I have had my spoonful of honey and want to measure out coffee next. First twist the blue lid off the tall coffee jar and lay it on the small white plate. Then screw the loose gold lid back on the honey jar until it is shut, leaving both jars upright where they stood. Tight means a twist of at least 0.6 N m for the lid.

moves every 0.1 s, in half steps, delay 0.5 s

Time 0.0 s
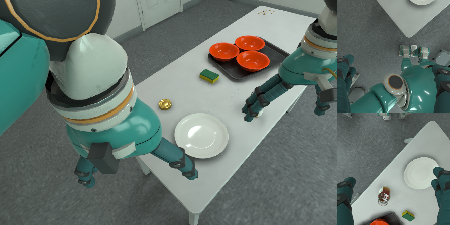C550 R554579315500600500400500503126t500425646i512574647m488574647e620546291 L483564278500600500600500498126t500575645i512426647m488426647e433538233

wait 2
L495498504501500498500
L486496508503502495500
L480494511504502493500e484512496
L470492515506504490500e484514491
L463490520507504488500e476520493
L455490527508506486500e470528499
L445492531509508484500e468532500
L439496534512508484500e463538500
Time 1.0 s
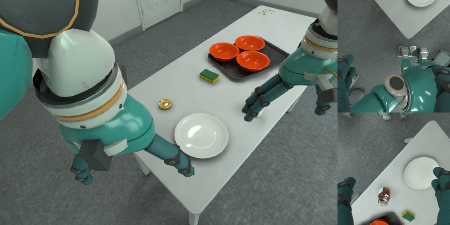C550 R554580315500600500400500503126t500425646i512574647m488574647e620546291 L481564279503600501600497497126t500575645i512426647m488426647e431540233

L435500537513510482500e462542506
L429506543513512482500e462548510
L428516549512514484500e464550519
L431524552512516484500e465552524
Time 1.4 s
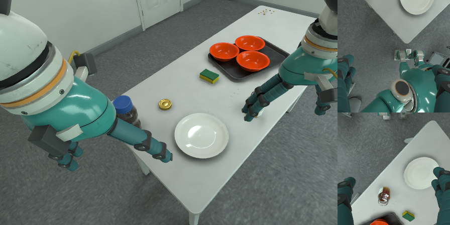C550 R554580315500600500400500503126t500425646i512574647m488574647e621546291 L473562285513599506599487493126t500575645i512426647m488426647e426544232

L433532556511518485500e470552529
L439540562510520487500
L447550569509522489500e479552548
L458556573508524493500e486550557
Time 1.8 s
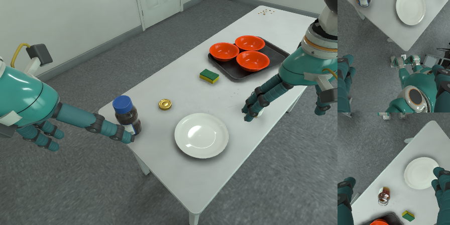C550 R554580315500600500400500503126t500425646i512574647m488574647e621546291 L458562294528595514595475483126t500575645i512426647m488426647e418554233

L471560575509528496500e494544563
L484562576507530500500e503540564
L496560576507530504500e509528569
L507554576508532507500e517518572
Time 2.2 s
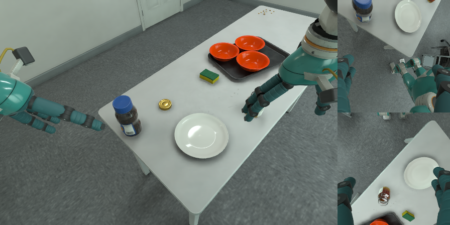C550 R554579315500600500400500503126t500425646i512574647m488574647e621546291 L444570306541590516588465468126t500575645i512426647m488426647e411565240

L516554573506534510500e524512571
L522546570506534513500e529504570
L525538565507534516500e533494563
L526530559507534520500e538486559
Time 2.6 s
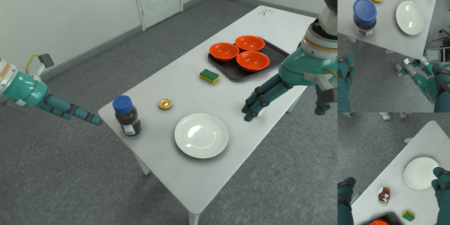C550 R554580315500600500400500503126t500425646i512574647m488574647e621546291 L438583323547587512578465448126t500575645i512426647m488426647e409575254

L527520553506534522500e541482553
L526512547506532522500e541478549
L522504542508528523500e540472539
L519498536507526525500e539470532
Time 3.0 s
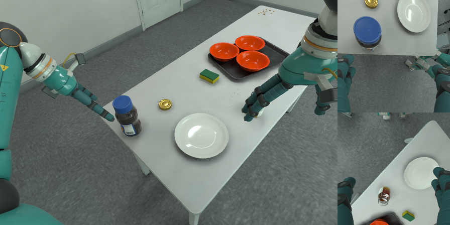C550 R554579315500600500400500503126t500425646i512574647m488574647e620545291 L441595339542591504564473428126t500575645i512426647m488426647e414578270

L515492530505524524500e539470529
L513488526504520521500e535472523
L509486521503518518500e531476518
L506484517504514516500e526478515
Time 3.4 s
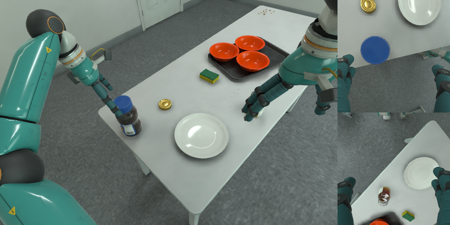C550 R554579315500600500400500503126t500425646i512574647m488574647e620545291 L446599350527596499547485413126t500575645i512426647m488426647e423575282

L504486514503512515500e524480511
L503488511503508511500
L503492506502506508500
hold
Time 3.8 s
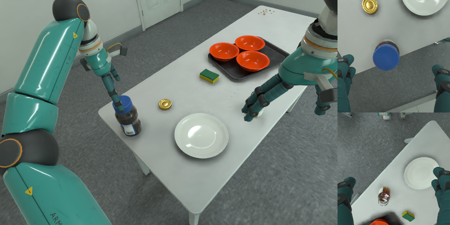C550 R554579315500600500400500503126t500425646i512574647m488574647e620546292 L449597356511599498532495405126t500575645i512426647m488426647e432568289

L500498500
hold
hold
hold
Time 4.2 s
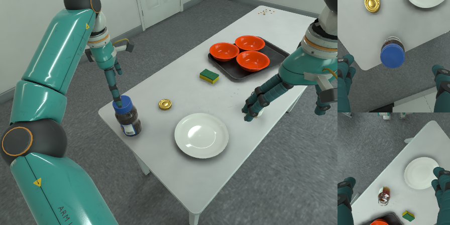C550 R554580315500600500400500503126t500425646i512574647m488574647e620546291 L449594359501600500525500403126t500575645i512426647m488426647e437564291

R486510513502512508500t500506500i500495500m500495500 Lt500493500i500507500m500507500
R470522529504526516500t500510500 Lt500488500i500512500m500512500
R456534544506538526500t500504500 Lt500488500i500512500m500512500
R444540553505546535500t500503500i500496500m500496500e508538526 Lt500495501i500501500m500501500
R437544558503550539500t500501500i500496500m500496500e509546528 Lt500488502i500509502m500509502
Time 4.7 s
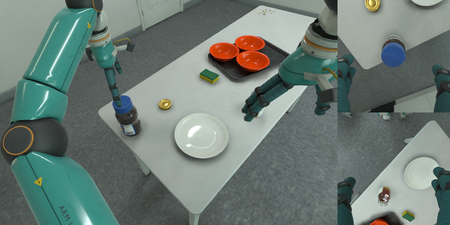C550 R554580315500600500400500503126t500425646i512574647m488574647e620546291 L449594359500600500524500403126t500575645i512426647m488426647e438564292

R434546559499550541500i500496500m500496500e508542523 Lt500501500i500502500m500502500
R432548553496550544500i500499500m500499500 Lt500501498
R430548550493550544500t500513502i500490502m500490502 Lt500503499
R427548546490548545500t500503501i500497501m500497501 Lt500484501i500511501m500511501
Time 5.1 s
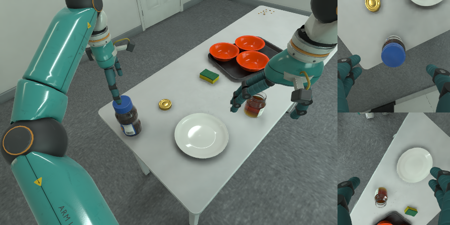C550 R546585322486599505404485525119t500432646i512568647m488568647e621548293 L449594359500600500524500403109t500563646i512438647m488438647e438564292

R423548541488544549500t500514502i500488502m500488502 Lt500499500i500500499m500500499
R420550535484542548500t500494498i500504498m500504498e491540520 Lt500490501i500507501m500507501
R417550528481542549500i500505498m500505498 Lt500508498i500494499m500494499
R415548523478538550500
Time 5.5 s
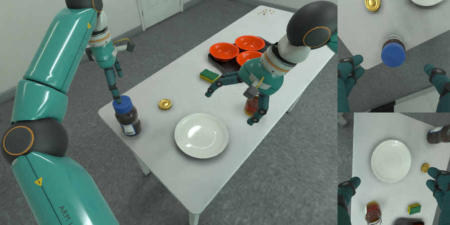C550 R531595335460590514429459558113t500434646i512564647m488564647e622557299 L449594359500600500524500403105t500562646i512440647m488440647e438564292

R413550515476536551500
R416548510476532551500
R416544502474526550500e463568525 Lt500501500
R417544501471522550500e458608525
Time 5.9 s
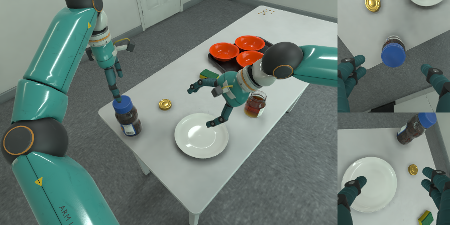C550 R514605344437575523469449581100t500441647i512558648m488558648e620566304 L449594359500600500524500403093t500555647i512445647m488445647e438564292

R415544504470520552500e452648519
R422534508473518547500e449652505
R431532511474514541500
R448518514483510529500
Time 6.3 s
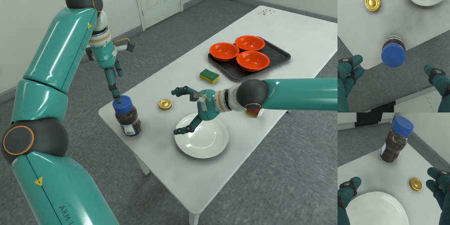C550 R495615348420553530509461592112t500435645i512564646m488564646e613576308 L449594359500600500524500403104t500561645i512440647m488440647e438564292

R461514512489506519500
R477506508
hold
hold
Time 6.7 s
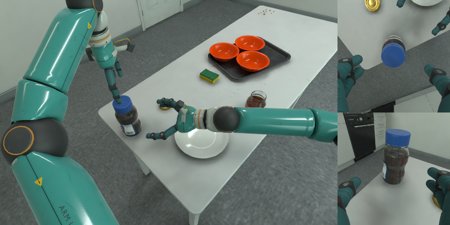C550 R477623349410529533531489594112t500435645i512564646m488564646e603603312 L449594359500600500524500403104t500561645i512440647m488440647e438564292

R473508515t500504500i500497500m500497500 L494530506t500497500i500502500m500502500
R445518528t500506500i500495500m500495500 L489560512t500494500i500504500m500504500
R430524529498500499500i500495500m500495500 L487574511
R436522528i500494500m500494500 L494570506i500504500m500504500
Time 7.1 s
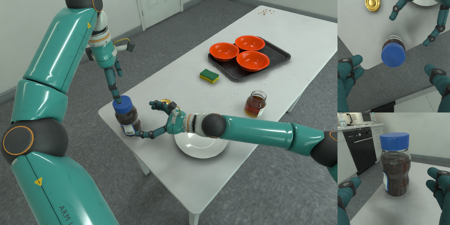C550 R470626351408521534535500594112t500435645i512564646m488564646e595616310 L449594359500600500524500403104t500561645i512440647m488440647e438564292

R448514523t500502500i500494500m500494500 L500556500i500505500m500505500
R462508518i500494500m500494500 L500540500t500499500e488510493
R480502511t500502500i500494500m500494500 L500522500t500498500i500505500m500505500e495502497
Rt500503500i500494500m500494500 Lt500497500i500505500m500505500e498500499
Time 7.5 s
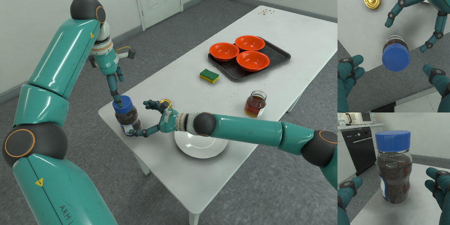C550 R462628355408521534535500594105t500439645i512561646m488561646e588614309 L447603361500600500524500403099t500558645i512442647m488442647e436567292

Rt500504500i500494500m500494500 L500500500t500497500i500505500m500505500
Rt500504500i500494500m500494500 Lt500497500i500505500m500505500
Rt500504500i500494500m500494500 Lt500497500i500505500m500505500
Rt500504500i500494500m500494500 Lt500496500i500505500m500505500
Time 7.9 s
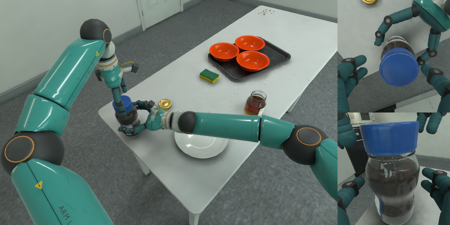C550 R452631359408521534535500594096t500441645i512554646m488554646e570602306 L447614361500600500524500403091t500555645i512447647m488447647e432571290

Rt500505500i500494500m500494500 Lt500496500i500505500m500505500
Rt500505500i500495500m500495500 Lt500496500i500505500m500505500
Rt500505500i500499500m500495500 Lt500496500i500505500m500505500
Rt500505500m500495500 Lt500501500i500505500m500505500
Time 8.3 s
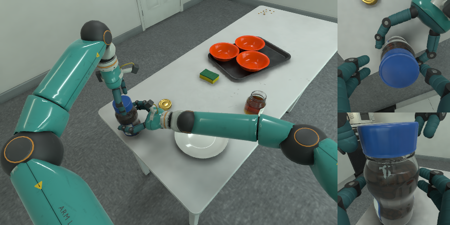C550 R451631360408521534535500594085t500445645i512548646m488548646e568600305 L447614361500600500524500403083t500552645i512453647m488453647e432571290

R498500499t500500501m500499500 Li500505500m500505500
Rt500512500i500489500m500491500 Li500505500m500505500
Rt500526496i500479497m500481497 Li500505500m500505500
Rt500537492i500471495m500472495 Li500505500m500505500
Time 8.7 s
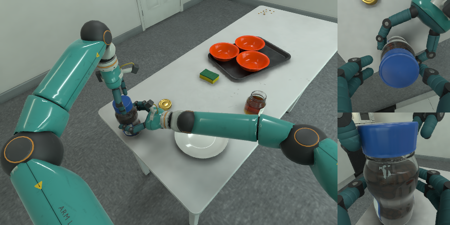C550 R452631360408521534535500594074t500451645i512543646m488541646e568600305 L447614361500600500524500403074t500549645i512458647m488458647e432571290

Rt500535492m500473494 Li500505500m500505500
Rt500536492i500470494m500471494 Li500505500m500505500
Li500505500m500505500
Li500505500m500505500
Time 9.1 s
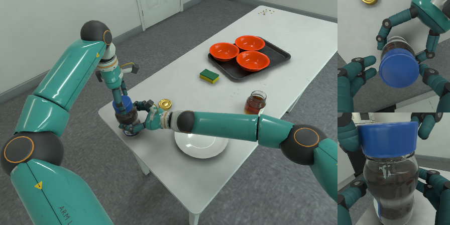C550 R451631360408521534535500594071t500453646i512542646m488540646e568600305 L447614361500600500524500403069t500550645i512463647m488463647e432571290

Li500505500m500505500
Li500505500m500500499
Lt500498500i500501500m500501500
Lt500484499i500509497m500510497
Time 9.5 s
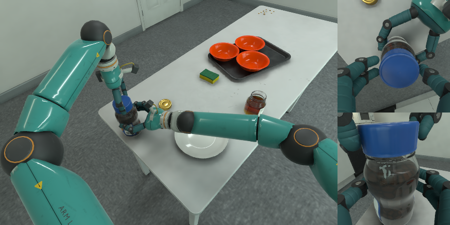C550 R451631360408521534535500594069t500455645i512542646m488539646e568600305 L447614361500600500524500403064t500550645i512469647m488469647e432571290

Lt500471496i500519494m500520494
Lt500462492i500526490m500527491
Lm500527491
Lt500472496i500521494m500521494
Lt500491500i500507499m500507499
L501500498t500501500i500499500m500499500
Lt500503500i500498500m500498500
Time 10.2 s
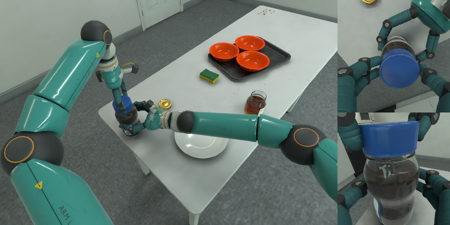C550 R451631360408521534535500594068t500455645i512541646m488539646e568600305 L447614361500600500524500403057t500546645i512474646m488472646e432571290

Lt500504500i500497500m500497500
L500500500t500504500i500496500m500496500
hold
Lt500499500i500496500m500496500
Lt500496500i500489500m500491500
Lt500494500m500492500
Lt500493500
L500500496
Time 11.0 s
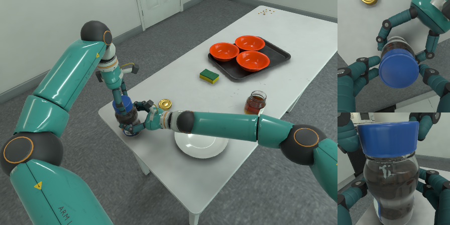C550 R451631360408521534535500594068t500455645i512541646m488539646e568600305 L447614361500600500524500403066t500551645i512469647m488467647e432571290

L500500493t500495500
L500500493t500495500
L502500492
hold
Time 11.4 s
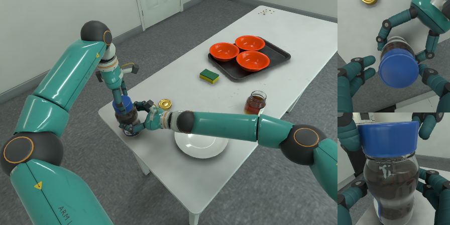C550 R451631360408521534535500594068t500455645i512541646m488539646e568600305 L447614361500600500524500403071t500548645i512460647m488460647e432571290

Lt500500501
Lt500501500
hold
Lt500496500i500504500m500504500
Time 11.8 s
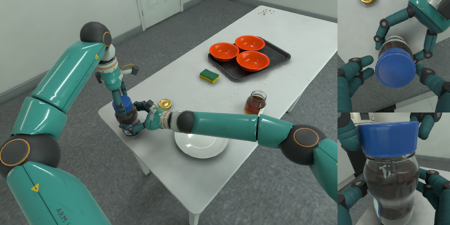C550 R451631360408521534535500594068t500455645i512541646m488539646e568600305 L447614359500600500524500403068t500543645i512458647m488458647e431571289

Lt500495500i500505500m500505500
Lt500495500
Lt500501500i500505500m500505500
Lt500501500i500505500m500501500
Li500505500m500499500
Lt500493499m500504499
Lt500480496i500513497m500515497
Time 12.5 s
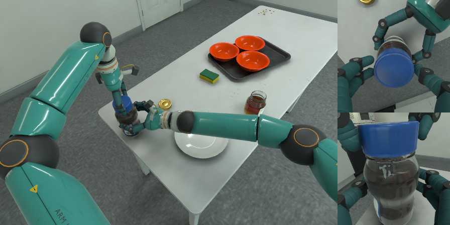C550 R451631360408521534535500594068t500455645i512541646m488539646e568600305 L448614359500600500524500403063t500540646i512460647m488461647e430571289

Lt500468491i500522494m500524495
Lt500465489i500526493m500527494
Lt500465489i500527493m500528494
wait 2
L500498500500482500500
L500498500500464500500
L500498500501448498500
L498498499501430498500
Ri500468493m500470493 L497498501500412500500
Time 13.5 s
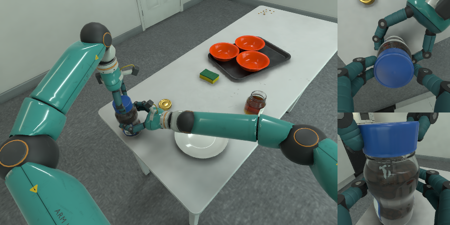C550 R451631360408521534535500594068t500455645i512541646m488539646e568600305 L448614359500600500524500403056t500538645i512465646m488464646e430571289

L499498502500398500500e504488498
L500498500500392500500
L500498500500392500500
L500498500500394500500
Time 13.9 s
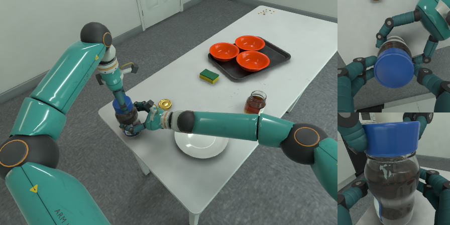C550 R452631359408521533534500594069t500455645i512542647m488540647e568599305 L448614359500600500545500410056t500538645i512466646m488464646e430571289

L501498498500394500500
L501498498501392498500
L503498499501392498500
L503498499500394500500e502492497
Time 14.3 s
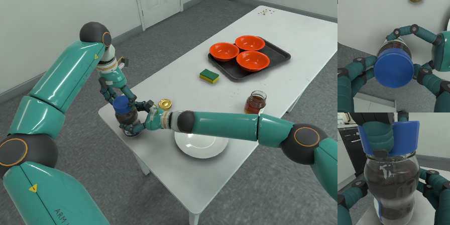C550 R451631360408521534534500594068t500455645i512542647m488540647e568600305 L447614359500600500593500462056t500538645i512465646m488464646e431570288

L503498499500394500500
L503498499503394499500
L500498500503394499500
L502498501501394498500e502490497
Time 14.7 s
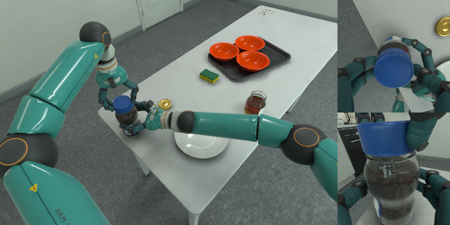C550 R451631360408521534535500594068t500455645i512542647m488540647e568600305 L447614359500600500591500540056t500538645i512465646m488464646e431570288

L502498501500394500500
L502498501502394501500
L500498500502394501500
L500498500501394498500
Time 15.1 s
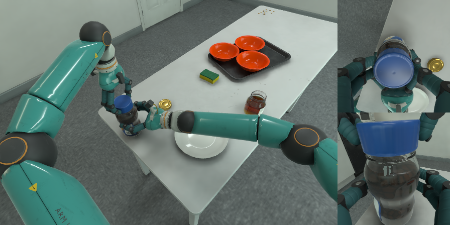C550 R452631360408521534535500594068t500455645i512542647m488540647e568600305 L447614359500600500534500594056t500538645i512465646m488464646e431569288

L500498500500394500500e503490495
L500498500502392501500
L502496501502394501500
L500496500500394500500
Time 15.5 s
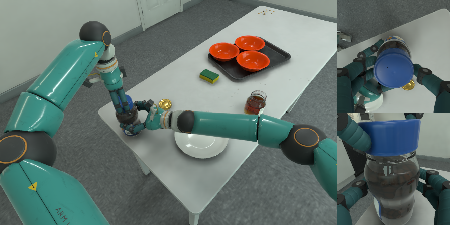C550 R452631360408521534535500594068t500455645i512542647m488540647e568600305 L447613359500600500456500590056t500538645i512465646m488464646e431567288

L500494500500394500500
L500492500502394501500
L500492500502400501500e505486499
L500498500500438500500
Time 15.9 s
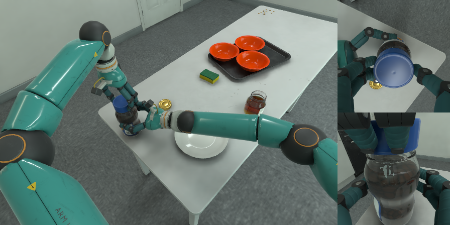C550 R451631360408521534535500594068t500455645i512542647m488540647e568600305 L447613359500600500405500531056t500538645i512465646m488464646e432566287

L500500500500478500500
hold
hold
Rt500527495i500476496m500477495 L500500500
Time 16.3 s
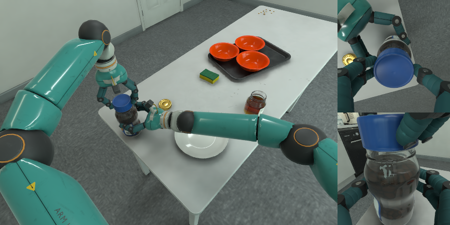C550 R451631360408521534535500594068t500455645i512542647m488540647e568600305 L448612359500600500412500453056t500538645i512465646m488464646e432565287

Rt500509499i500492499m500492499 L500498500
Rt500499500i500501500m500501500
Rt500498500i500502500m500502500
Rt500497500i500503500m500503500
